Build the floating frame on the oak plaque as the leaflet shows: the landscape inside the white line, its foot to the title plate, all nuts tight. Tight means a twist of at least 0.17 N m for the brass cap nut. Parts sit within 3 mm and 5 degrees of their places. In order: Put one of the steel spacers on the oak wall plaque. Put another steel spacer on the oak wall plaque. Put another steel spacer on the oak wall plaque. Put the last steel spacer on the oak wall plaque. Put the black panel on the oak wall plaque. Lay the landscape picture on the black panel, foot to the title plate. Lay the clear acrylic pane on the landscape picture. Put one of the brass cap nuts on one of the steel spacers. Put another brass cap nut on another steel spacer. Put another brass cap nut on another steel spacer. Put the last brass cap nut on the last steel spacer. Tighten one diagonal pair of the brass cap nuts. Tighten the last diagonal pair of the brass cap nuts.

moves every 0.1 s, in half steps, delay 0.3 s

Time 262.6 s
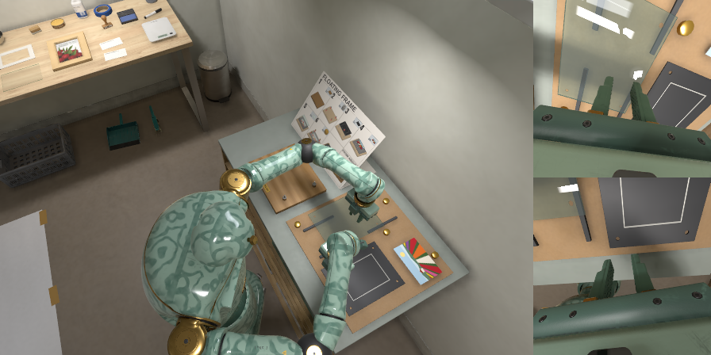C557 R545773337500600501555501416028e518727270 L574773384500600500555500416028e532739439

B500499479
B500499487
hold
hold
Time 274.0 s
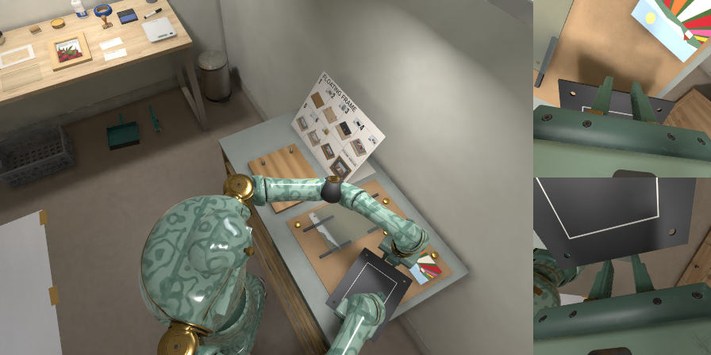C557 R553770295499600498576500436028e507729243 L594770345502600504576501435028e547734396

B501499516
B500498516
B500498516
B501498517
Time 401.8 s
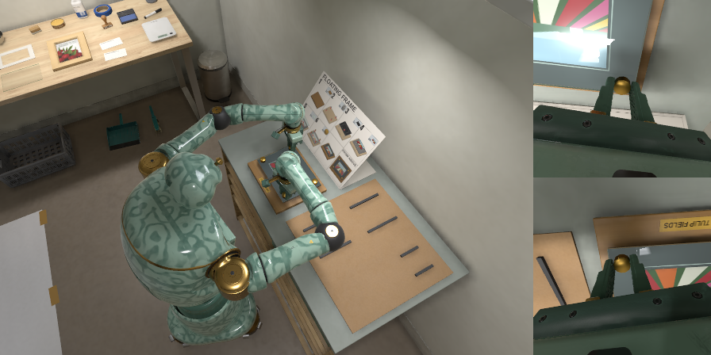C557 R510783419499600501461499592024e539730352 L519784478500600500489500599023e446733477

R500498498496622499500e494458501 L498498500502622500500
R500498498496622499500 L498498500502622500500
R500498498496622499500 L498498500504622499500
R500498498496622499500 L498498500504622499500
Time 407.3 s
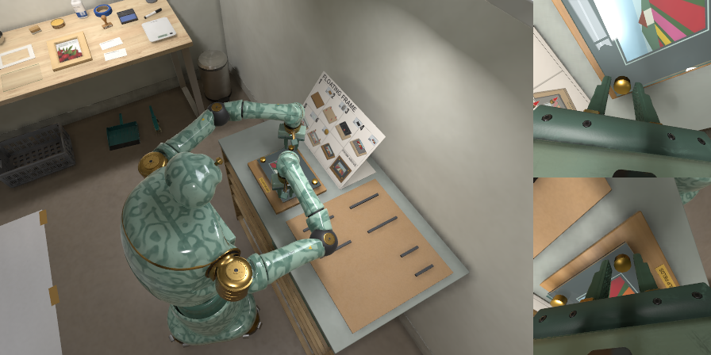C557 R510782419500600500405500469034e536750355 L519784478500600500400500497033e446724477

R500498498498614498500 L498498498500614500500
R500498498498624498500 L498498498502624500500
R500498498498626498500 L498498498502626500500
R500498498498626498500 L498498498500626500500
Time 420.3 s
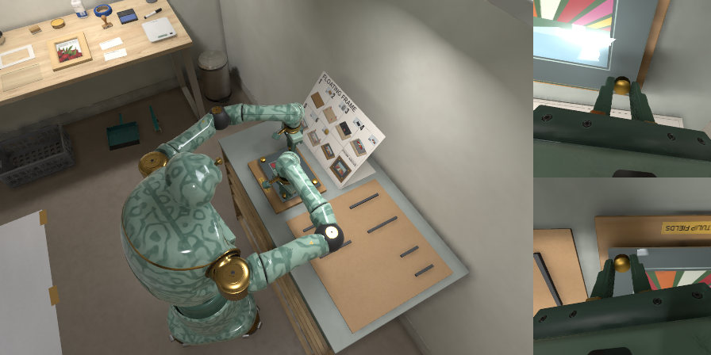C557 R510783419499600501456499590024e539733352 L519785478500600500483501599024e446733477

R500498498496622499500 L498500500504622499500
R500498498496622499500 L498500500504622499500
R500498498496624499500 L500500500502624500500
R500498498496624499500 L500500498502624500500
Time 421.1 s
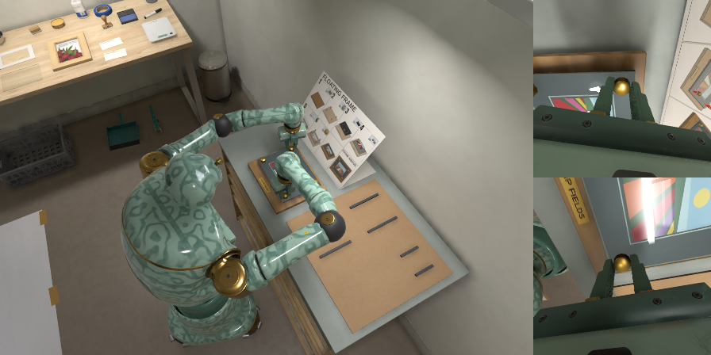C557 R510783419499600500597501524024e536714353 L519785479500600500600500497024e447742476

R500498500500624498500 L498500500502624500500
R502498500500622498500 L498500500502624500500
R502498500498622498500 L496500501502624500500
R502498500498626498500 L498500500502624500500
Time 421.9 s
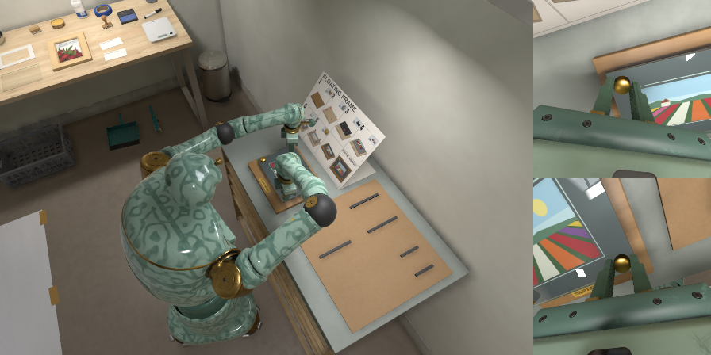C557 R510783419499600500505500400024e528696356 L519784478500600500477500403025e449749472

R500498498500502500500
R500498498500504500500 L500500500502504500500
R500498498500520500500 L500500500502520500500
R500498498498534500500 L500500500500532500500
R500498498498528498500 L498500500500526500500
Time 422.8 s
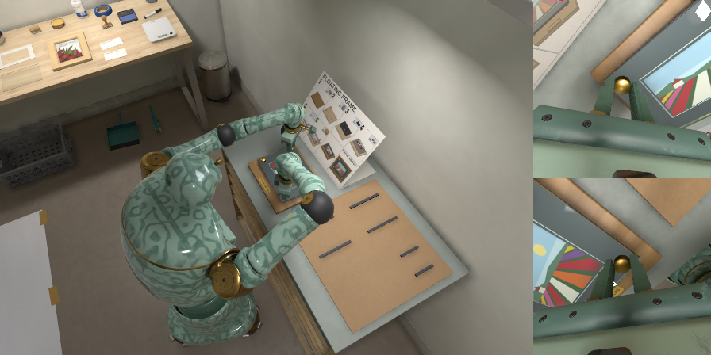C557 R510783419500600500476500403024e526694357 L519784478500600500450500413024e449750471

R498498498500518500500 L498500500500520500500
R498498498500532500500 L498500500500534500500
R500498498498526500500 L500500500502528500500
R500498498498512500500
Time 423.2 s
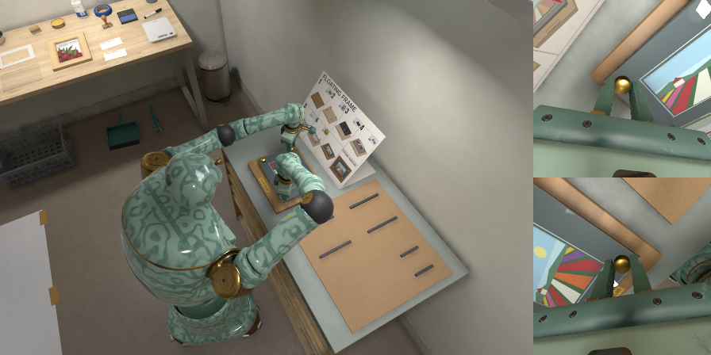C557 R510783419500600500474500404024e525694357 L519785478500600500448500414024e450750471

L500500498500504500500
hold
hold
R500498498500454500514 L500500498500454500515
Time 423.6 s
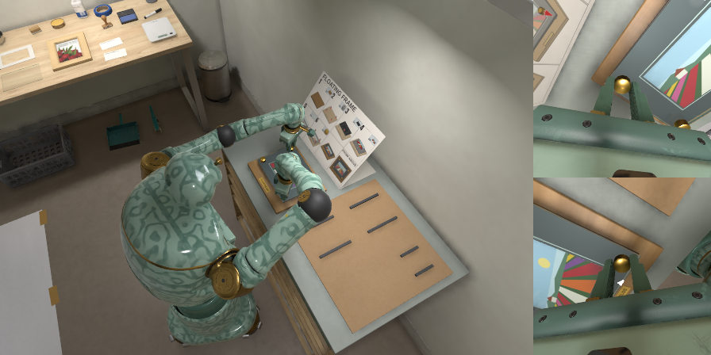C557 R510783419499600500460500408024e524693358 L519785478500600500436500423024e450750470

R500498498502406500510 L500500498500406500510
R498498498502386502500 L500500500500386500500
R498498500502384502500 L498498500500386498500
R500500500502384500500 L498496500498386498500
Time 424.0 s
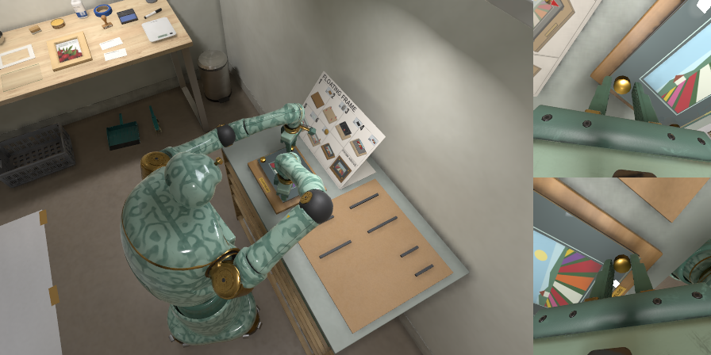C557 R510783419500600500491500400033e527696356 L519785478500600500464500407033e449749471

R500500500502384500500 L500498498498384500500
R498500498502384502500 L500498498498384500500
R498500498500400502466 L500498498500400500466
R500500500500476500500 L498498500500474500500
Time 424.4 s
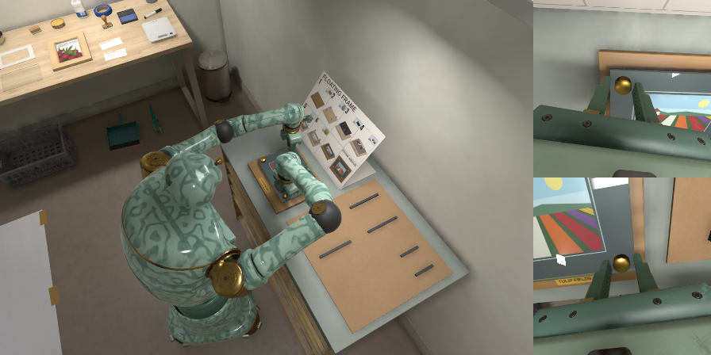C557 R510783419500600500569500428034e533706354 L519785478500600500546500411034e448746474

R500498500500558498500 L498498500500558500500
R500498500498602498500 L498498500502602500500
R500498498498612498500 L498498500502612500500
R500498498498614498500 L498498500500612500500
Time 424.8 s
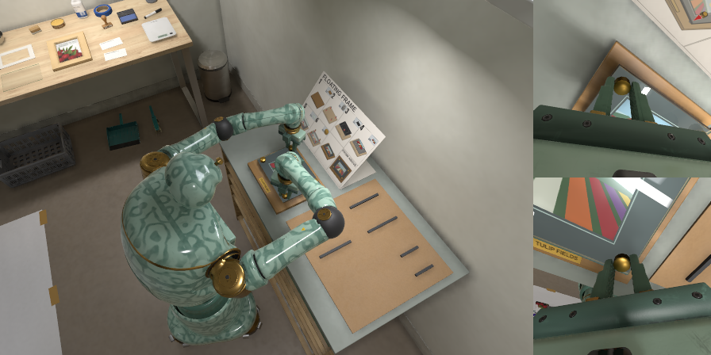C557 R510783419499600500583501445024e535708353 L519785478500600500565500424025e448745474

R500498498498606498500 L498500500500604500500
R502498500498568498500 L498500500502568500500
R502498500500528498500
L498500500500506500500
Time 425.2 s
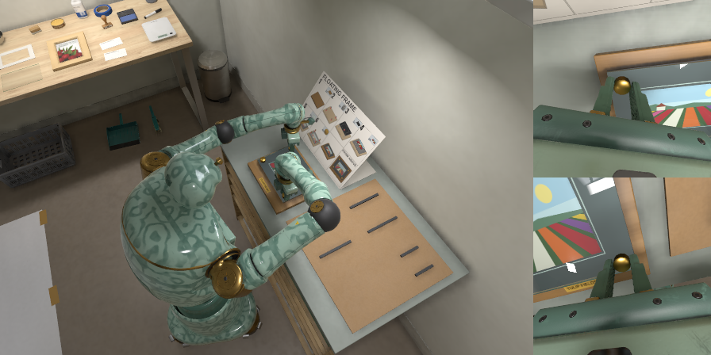C557 R510783419499600500521500402024e530700355 L519785478500600500492500400025e449748472

hold
R500498498500502500500
R500498498500494500514 L500500500500492500515
R500498498500452500510 L500500500500452500510
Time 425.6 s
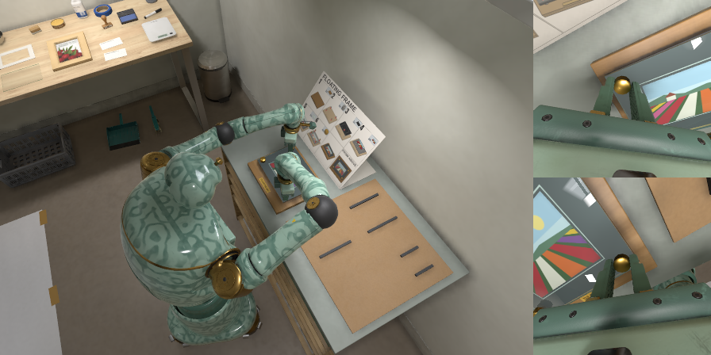C557 R510783419500600500509500400024e529699356 L519785478500600500480500402024e449749472

R500498498502408502500 L500500500500406500500
R500500500502386502500 L500498500498384500500
R498500498502380502500 L500498498498380500500
R498500500502380500500 L498498498500380500500
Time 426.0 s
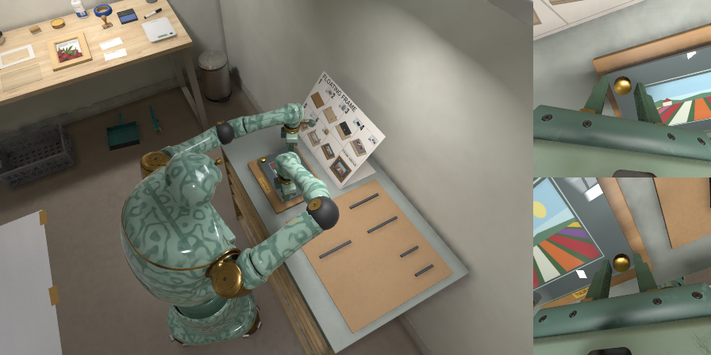C557 R510783419500600500541500409034e532702354 L519785478500600500514500401034e448747473

R498500500502380500500 L498498498500380500500
R500500498502380500500 L500496500498380500500
R500498498502378502500 L500498500498380500500
R498498500502380502500 L500498498500380500500
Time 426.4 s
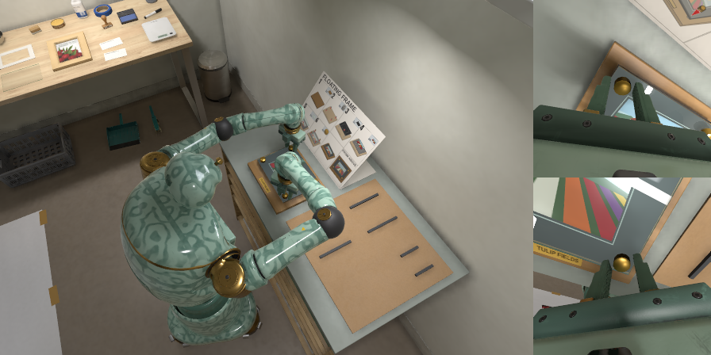C557 R510783419500600500596500473034e536712353 L519785478500600501585500448034e447743475

R498500500502380500500 L498498498500380500500
R498500500502380500500 L498498500498380500500
R500500498502380500500 L500498500498380500500
R500500498502380502500 L500498498498380500500
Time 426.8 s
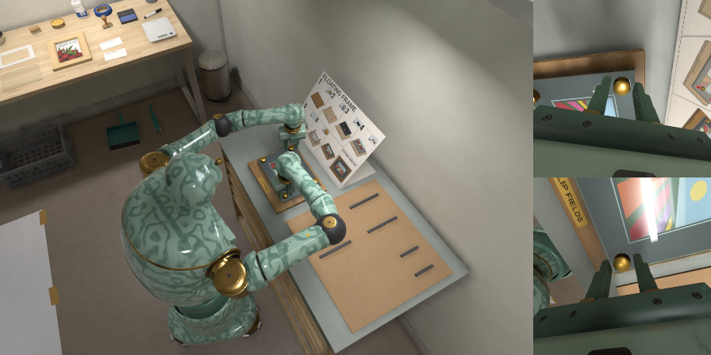C557 R510783419499600500587501548034e538720352 L519785478500600501598500522034e447740476

R498500498502382502500 L500498498500380500500
R498498500502380500500 L498498500500380500500
R498498500502380500500 L498498500498380498500
R500500500502380502500 L500498498498380498500
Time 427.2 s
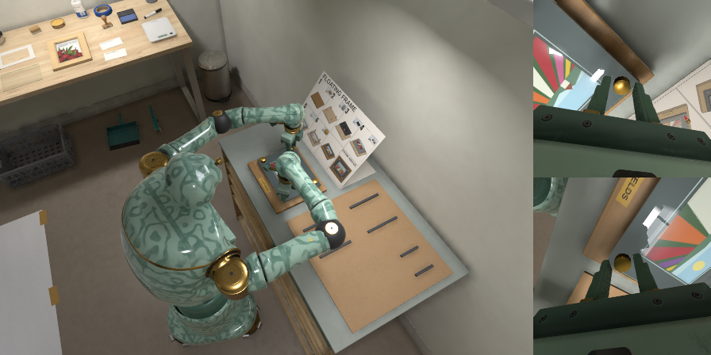C557 R510783418499600500508500600034e539731352 L519785478500600500535500594034e446735477

R500500500502380502500 L500498498498380500500
R500500498502380502500 L500498498498380500500
R498500498502396500466 L500498498498396500466
R498500500502476500500 L498498500500478500500e500490500
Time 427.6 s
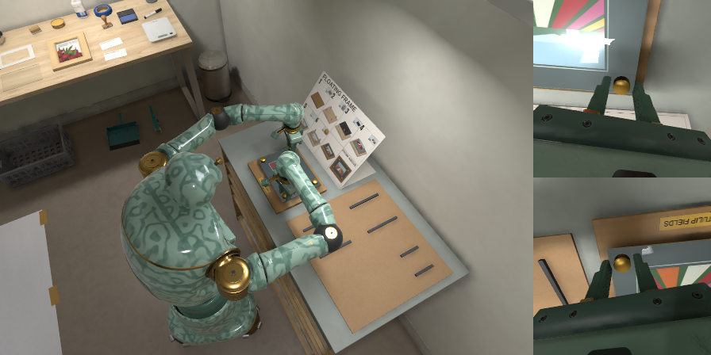C557 R510783419499600500428500569034e538739353 L519785478500600500450500587034e446731477

R500498500500564498500 L500498500502566500500
R498498498498610498500e506464497 L500498500502610500500
R498498500498620498500 L498498498500620500500
R500498500498622498500 L498498498500620500500
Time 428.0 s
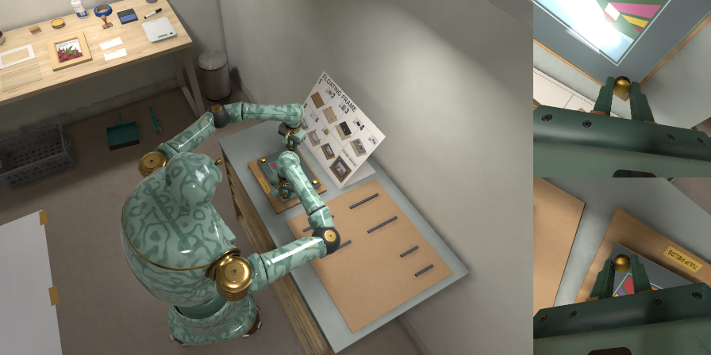C557 R510783419500600500415500553024e538740353 L519785478500600500433500575025e446730477

R500498500498622498500 L498500500502620500500
R498498498498620498500 L498500500502620500500
R498498498498620498500 L498500500502620500500
R500498498498620498500 L498500500500620500500
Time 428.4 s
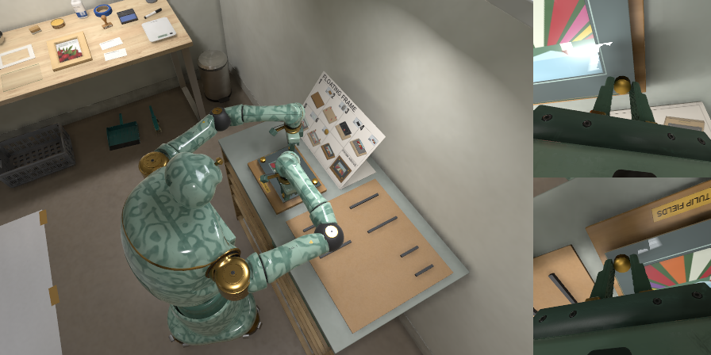C557 R510783419500600500485500599024e539732352 L519785478500600500513500599025e446734477

R500498498496620499500e496462501 L498500500502620500500
R500498498496620501500 L500500500502620500500
R500498498498620500500 L500500500502620500500
R500498498498622498500 L500500498502620500500
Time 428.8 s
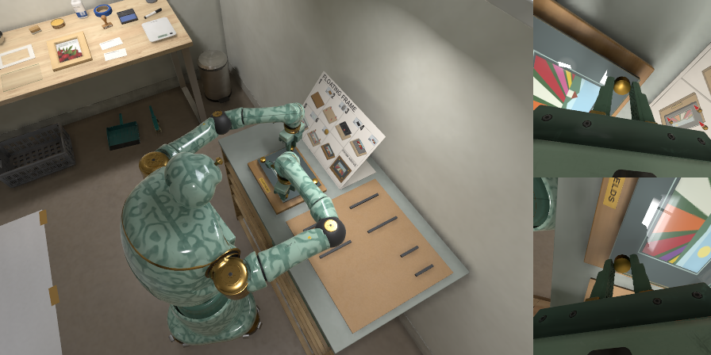C557 R510783419500600500566500575024e538723352 L518785478500600500584500554025e446739476

R498498498498620500500 L498500498502620500500
R498498498498620498500 L498500498502622500500
R498496498498620498500 L498500500500622500500
R500496500498622500500 L498500500500620500500
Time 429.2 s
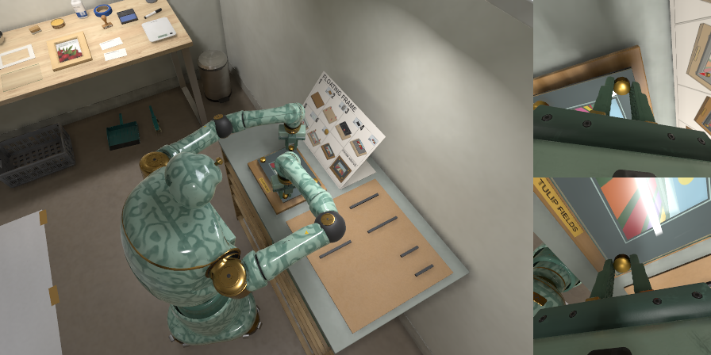C557 R510783419500600500600500499024e537714353 L519785478500600500596500471025e447742475

R500496500500614500500 L498500500502612500500
R500498500500572498500 L498500500502572498500
R500498500500528498500 L498500500500528500500
hold
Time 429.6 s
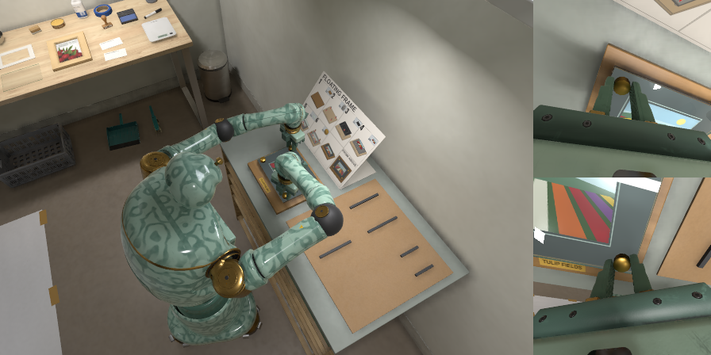C557 R510783419499600500572501430025e534707354 L519785478500600500550500413025e448745474

hold
R500498500500500500516 L498500500500500500516
hold
hold
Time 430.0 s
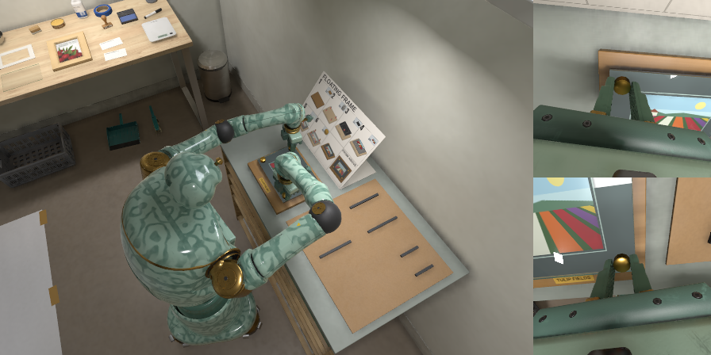C557 R510783419500600500555500417024e532704355 L519785478500600500530500405024e448747473

R500498498
R500494498 L500494498
R500480498 L500478500
R500466500500494500500 L496464499500494500500
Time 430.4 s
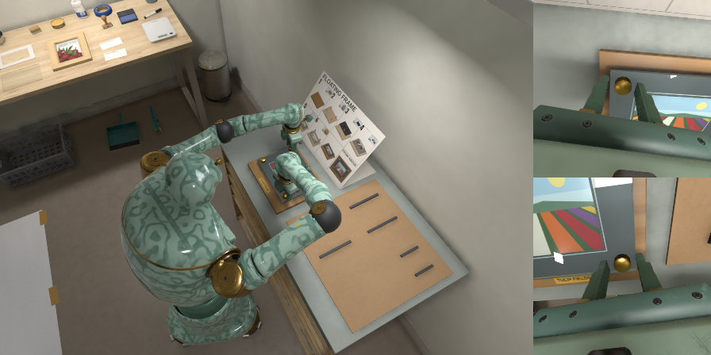C557 R510783419500600500555500417040e532704354 L519785478500600500530500405040e448747473

R510468500500460500500 L487462498500462500500
R520478500502424500500 L477470498500428500500
R529488501502402502500 L471482497500404500500
R533492502502394502500 L469492496498392500500
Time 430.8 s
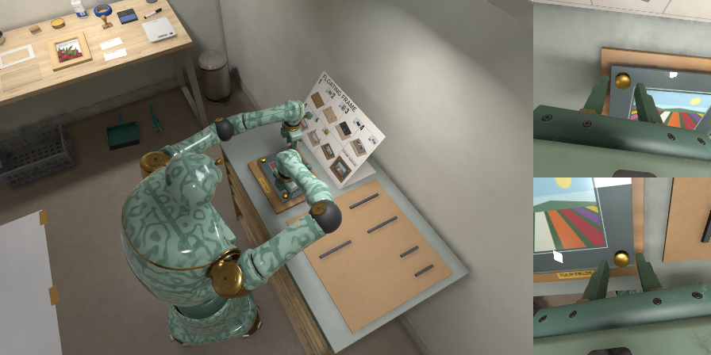C557 R511778419500600500564500424040e532702353 L518779478500600500540500408040e448743475

R533494502502390500500 L467494496498388500500
R531496500502388500500 L467496498498388500500
R531496500502388500500 L465496499498388500500
R531496500502390500500 L465496497498388500500
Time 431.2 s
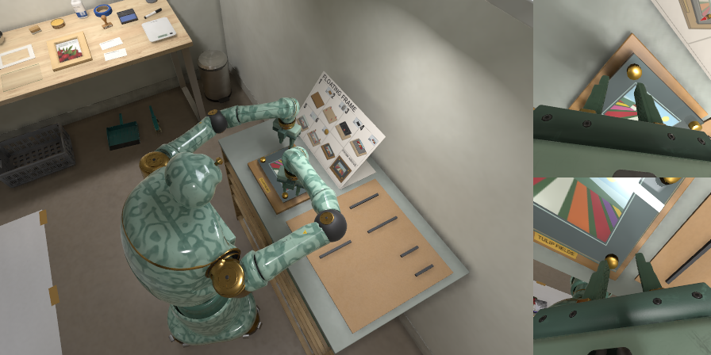C557 R518776419499600500599501488040e537711350 L511777478500600500592500460040e441738481

R531494502502390500500 L467496496498388500500
R531494502502388500500 L468496494498388500500
R530496507502388500500 L470496491498388500500
R529498511502390500500 L471496489498388500500
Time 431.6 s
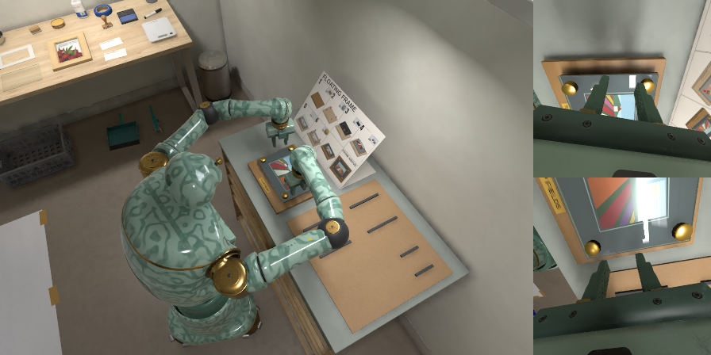C557 R525775419499600500577501564040e540720348 L504776478500600501592499540040e433731486

R525500516502390500500 L473498485498388500500
R522500518502390500500 L474498481498388500500
R520500521504390499500 L477500476498388500500
R521500523504388499500 L479500475498388500500
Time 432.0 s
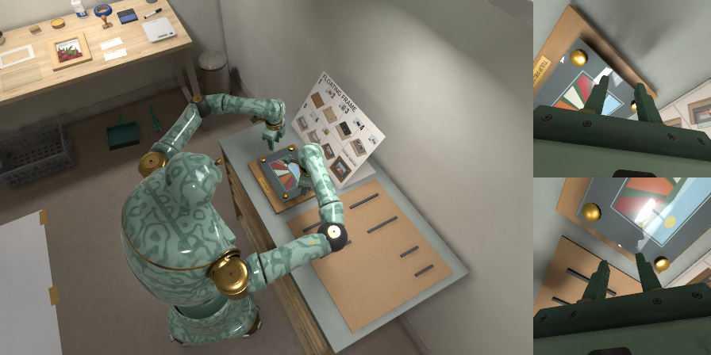C557 R531774421499600500506500600040e540729350 L498776475500600501533499594040e427724489

R519502525502390500500 L479500475498390500500
R519502525502390500500 L479500474498388498500
R519502525504390499500 L477500474498388498500
R519500523504390499500 L479500474498390500500
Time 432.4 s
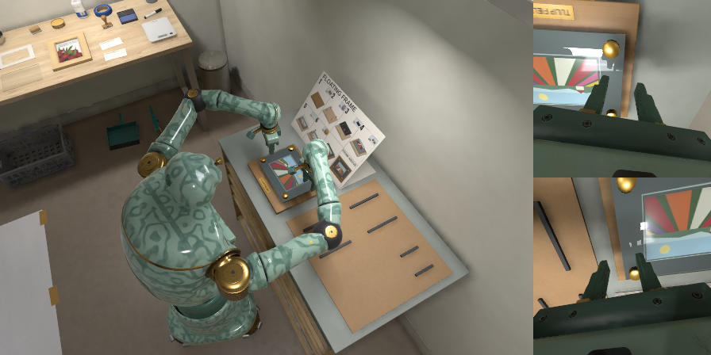C557 R536775426499600500432500573040e537736356 L494776471500600501454499589040e424717489

R519500523504396499500 L481500475498396500500
R516500521502406500500e479512528 L482500479498406500500
R511500516502430498500e486506521 L485498485498428500500
R508498511502452498500e490504512 L490498488498452500500
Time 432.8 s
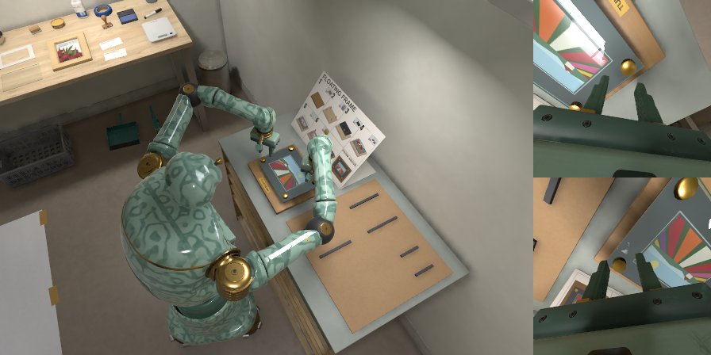C557 R540775431499600500400499503040e533742363 L489777465500600501404500528040e421709488

R503500506502476500500 L495500493500476500500
R500498502502492500500
hold
hold
